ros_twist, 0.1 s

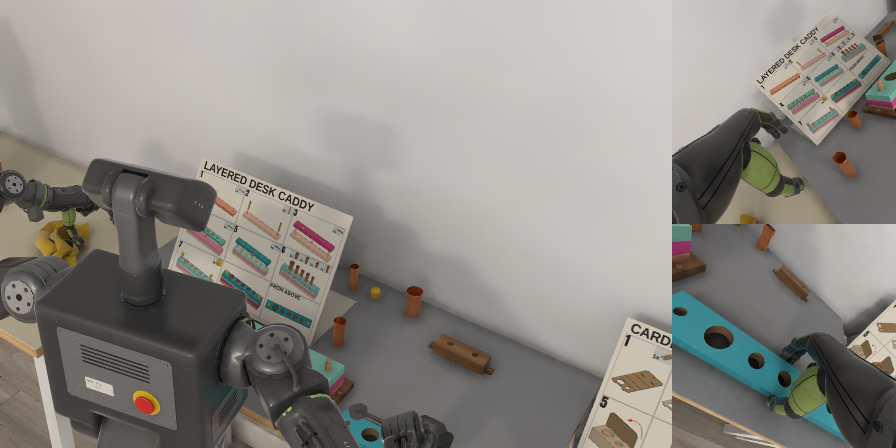R 246 -416 18, 7 -2 -100, 98 -19 7, 51, tips 15 13 124, 24 80 125, 6 80 125, -10 40 61, -21 40 54. L 441 403 183, 26 -24 -94, -76 54 -35, 70, tips 15 -5 124, 24 -89 125, 6 -90 125, -10 -40 66, -21 -39 59. Base. Camera -853 -616 1300, 78 28 -57, 36 -93 4

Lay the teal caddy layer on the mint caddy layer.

right_twist: {linear: {x: 0.001, y: -0.003, z: 0.023}, angular: {x: 0.00, y: 0.00, z: 0.00}}
right_gripper: {position: 0.037}
right_thumb: {thumb_x: 0.000, thumb_y: 0.000, thumb_z: 0.000}
right_index: {index_x: 0.000, index_y: 0.000, index_z: 0.000}
right_middle: {middle_x: 0.000, middle_y: 0.000, middle_z: 0.000}
right_ring: {ring_x: 0.000, ring_y: 0.000, ring_z: 0.000}
right_little: {little_x: 0.000, little_y: 0.000, little_z: 0.000}
left_twist: {linear: {x: 0.000, y: 0.000, z: 0.000}, angular: {x: 0.00, y: 0.00, z: 0.00}}
left_gripper: {position: 0.070}
left_thumb: {thumb_x: 0.000, thumb_y: 0.000, thumb_z: 0.000}
left_index: {index_x: 0.000, index_y: 0.000, index_z: 0.000}
left_middle: {middle_x: 0.000, middle_y: 0.000, middle_z: 0.000}
left_ring: {ring_x: 0.000, ring_y: 0.000, ring_z: 0.000}
left_little: {little_x: 0.000, little_y: 0.000, little_z: 0.000}
cmd_vel: {linear: {x: 0.000, y: 0.000}, angular: {z: 0.00}}
